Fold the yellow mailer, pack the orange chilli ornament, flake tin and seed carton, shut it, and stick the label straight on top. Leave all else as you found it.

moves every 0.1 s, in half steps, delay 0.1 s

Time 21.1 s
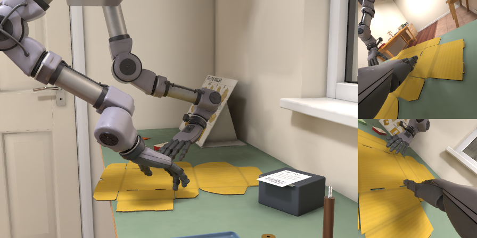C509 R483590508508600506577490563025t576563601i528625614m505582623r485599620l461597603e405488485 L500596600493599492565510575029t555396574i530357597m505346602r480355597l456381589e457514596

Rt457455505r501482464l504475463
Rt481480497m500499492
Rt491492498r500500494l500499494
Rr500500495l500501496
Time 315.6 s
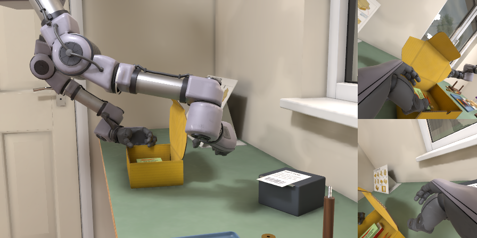C509 R519563527465553577591499542045t515516624i523577626m505577626r489540566l473537559e442504492 L467576589521524405403517483044t519483624i523424625m505424625r489460566l473463560e379512635

R464504538
R458500516
R455500499
R454500493
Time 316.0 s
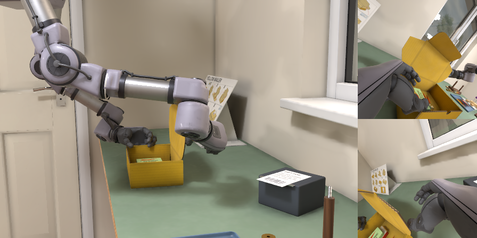C509 R512563534467553578592500539045t515516624i523577626m505577626r489540566l473537559e433509497 L467576589521524405403517482044t519483624i523424625m505424625r489460566l473463560e379512635

R454502497 Lt482507499
R455502504t500499500
R458498516
R467494527t501501501i500498500m500497500 Lm500498500
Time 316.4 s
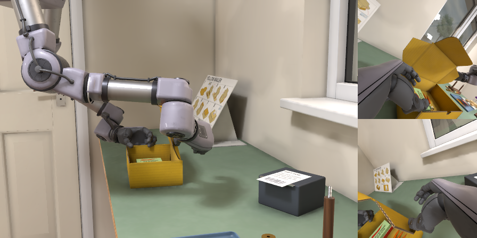C509 R504563534467554578592500539043t514519624i523577626m505577626r489540566l473537559e423512495 L467576589521524405403517483045t519484625i523424625m505424626r489460566l473463560e379512635

R477492535t501504501i499495500m500494500
R484492540i499494500
R488494535t500503500i499494500m500494500
R491498531t500503500i499494500m500494500
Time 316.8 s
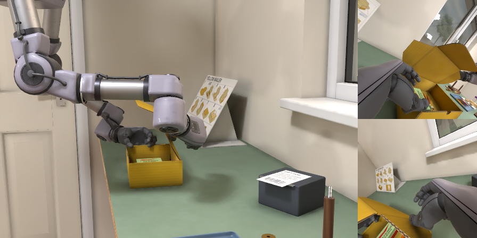C509 R501561541467554578592500540030t515527624i523572626m505571626r489540566l473537559e417514499 L467576589521524405403517483045t519484625i523424625m505424625r489460566l473463560e379512635

R493500523i499494499m500494499
R495500522t500502501i499494500m500494500 Lm500499500
R496500516t500503501i499495500m500494500
R495502515t500503500i500496500m500495500
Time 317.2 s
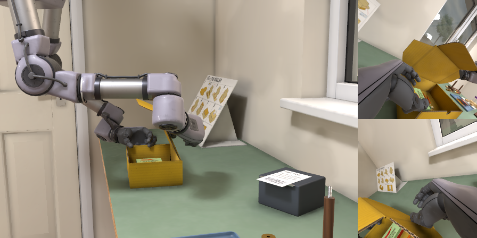C509 R500560546466553578592500540018t515531624i522565625m505564625r489540566l473537559e416515504 L467576589521524405403517483045t519483625i523424625m505424625r489460566l473463560e379512635

R496502512t500505500i499494500m500494500 Lt482506498
R497502514t500505500i499495500m500494500
R497502511i500495500m500495500
R499502510t500504500i499494500m500494500
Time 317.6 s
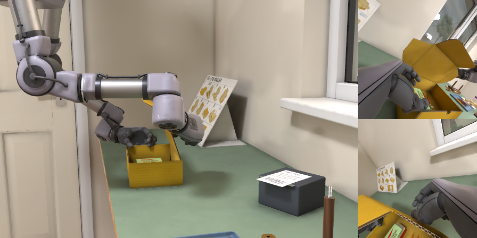C509 R500560549466553578592500540005t515538624i521559626m505557626r489540566l473537559e416515506 L467576589521524405403517483044t519483625i523424625m505424625r489460566l473463560e379512635

R498502508t500504500i499494500m500494500
R501502509t500504500i499494500
R500502507t500505498i500496498m500497498r500500499
R501502506t501513496i499492497m500494497r500500497l500501498
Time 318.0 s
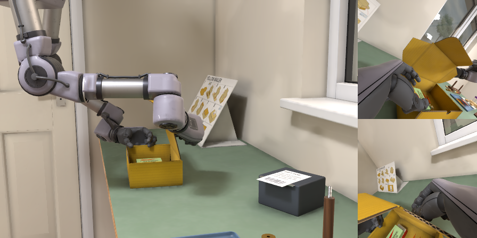C509 R500561551466553578592500540000t515542625i521553626m505551626r489540566l473537559e416515508 L467576589521524405403517483044t519483625i523424625m505424625r489460566l473463560e379512635

R501502506m500494497l500500497
R503502505t501504499i500497499m500498499r500500497
R502502503r500500497l500500498
R502502503m500499499l500501498
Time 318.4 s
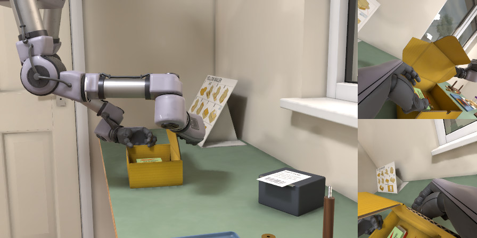C509 R501561552466553578592500540000t515543624i521553626m505550625r489540563l473537557e417515509 L467576589521524405403517483044t519483625i523424625m505424625r489460566l473463560e379512635

Rr500501498
hold
Rm500498499
hold
R495502496t500496500i500504500m500506501r500500501l500500501
R493500492t500481501i502518501m500515501r500500504l500499503
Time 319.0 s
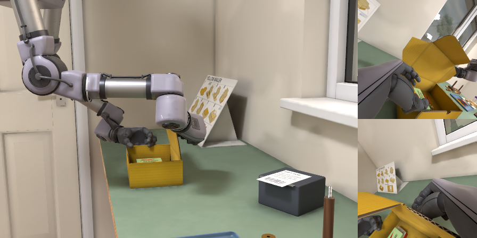C509 R501561553466553578592500540000t515543624i521553626m505550625r489541560l473538555e418515510 L467576589521524405403517483044t519483625i523424625m505424625r489460566l473463560e379512635

R494500490t500475501i503528501m500526501r500499505l500499504
R495500491t500472500i502520500m500520500r500499505
R494500490t500477498i501512498m500516499l500500502
R492502491t500480498i500504499r500500501 Lt482506498
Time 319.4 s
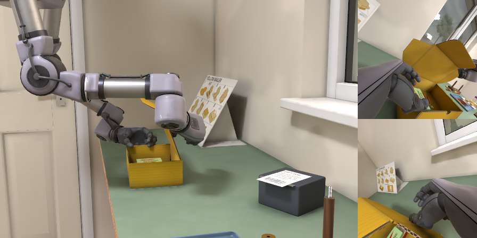C509 R501561552467553578592500540035t516524625i523577627m505573626r489540565l473537559e417515509 L467576589521524405403517483045t519483625i523424625m505424625r489460566l473463560e379512635

R491502489t499483498
R491502489t499487499
R492502486
R494502483t498494500
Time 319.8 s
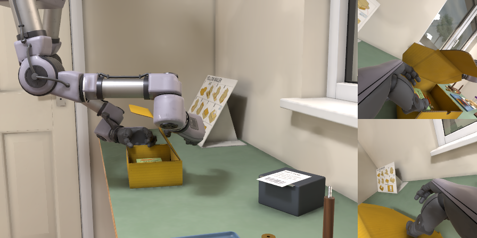C509 R500560550467553578592500539055t516510623i524581626m505580625r489540566l473538559e416515508 L467576589521524405403517483044t519483625i523424625m505424625r489460566l473463560e379512635

R496502481t498496500
R497502479t498497500
R497502476t497497501
R499504471t497497501
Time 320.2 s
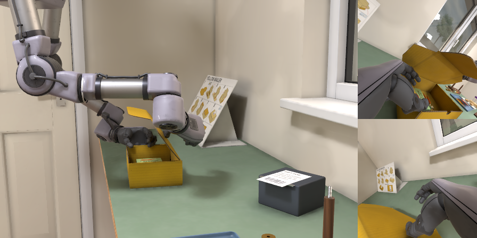C509 R500560547467553578592500539056t516509623i524581626m505580625r489540566l473538559e416515505 L467576589521524405403517483044t519483625i523424625m505424625r489460566l473463560e379512635

R501508462t497498501
R503510451t497498500
R497510441t497498500
R490506436
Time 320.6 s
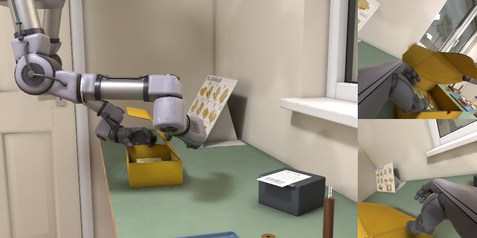C509 R501561540467553578592500539054t515512624i524581626m505580625r489540566l473538559e417514499 L467576589521524405403517483044t519483625i523424625m505424625r489460566l473463560e379512635

R488504456t498497500 Lm500499500
Rt499497500
R496502498
Rt500498500
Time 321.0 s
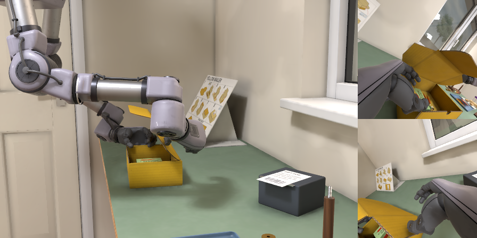C509 R500562532467553578592500540053t514513624i524581626m505580625r489540566l473538559e417513493 L467576589521524405403517483044t519483624i523424625m505424625r489460566l473463560e379512635

R498498492501498497500t501500500i500498500m500499500
R494472464497482488500t501504500i500495499m500495500
R487446433494466475500t500507500i499492499m500492500
R463442424492458467500t500509500i499490500m500490500
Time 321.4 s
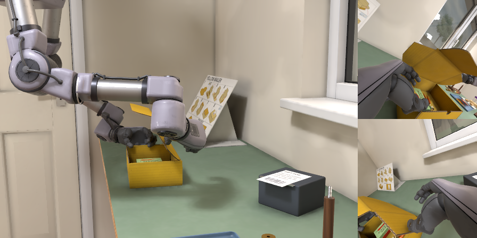C509 R499560530465555576590497543048t515516624i523579625m505579625r489540566l473538559e418512490 L467576589521524405403517483044t519483624i523424625m505424625r489460566l473463560e379512635

R433458435493458469500t500510500i499489500m500489500
R407476451493462474500t501500500i500501500m500499500 Lm500499501
R399488460494462475500t501507499i500498499m500497499r500500498l500500499
R411510481494464475500t500499500i500498500m500499500r500501500l500500501
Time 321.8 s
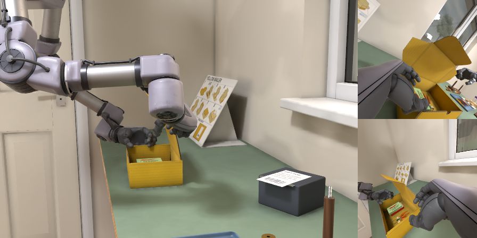C509 R488551516459567561572483567028t515525624i522568625m505567625r489540566l473538559e413508476 L467576589521524405403517483044t519483624i523424625m505424625r489460566l473463560e379512635

R441534503495468477500t500503500i500497500m500496500r500500501l500500501
R476564531497472479500t499502501i500497501m500497501r500500501l500500501
R502580550497474483500i500498500
R511554565498482489500t500505499m500498499r500500499l500500499
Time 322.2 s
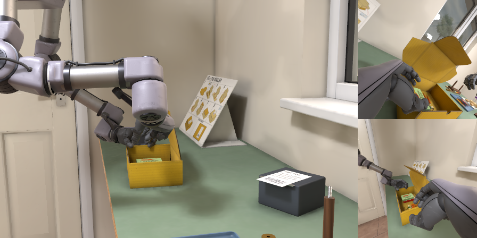C509 R475558515458577549551475582025t515526624i522567625m505566625r489540566l473538560e407509477 L467576589521524405403517483044t519483624i523424625m505423626r489460566l473463560e379512635

R506516564t501513496i499493498m500493497r500500497l500500497
R499496564t500501500i500499500m500501500r500501500l500500499 Lm500500499
R498494562t500497501m500502501r500500501l500500501
R501492563
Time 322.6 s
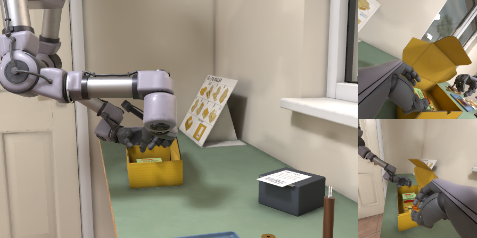C509 R477564528458579545543474586011t516535622i522562624m505561623r489540564l473538558e411514492 L467576589521524405403517483044t519483624i523424625m505424626r489460566l473463560e379512635

R506490557l500500501
R519482540
R535472523
R546468510 Lm500500501
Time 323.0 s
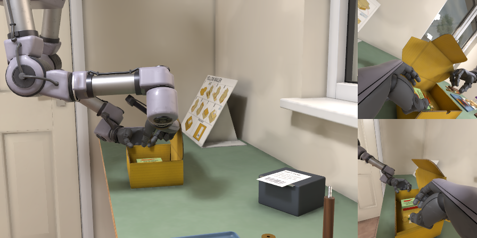C509 R478562540458579545543474586020t515529624i522564625m505565625r489540566l473538560e412515502 L467576589521524405403517483044t519483624i523424625m505424625r489460566l473463560e379512635

R549466508
R551470507
R554474507
R554484507
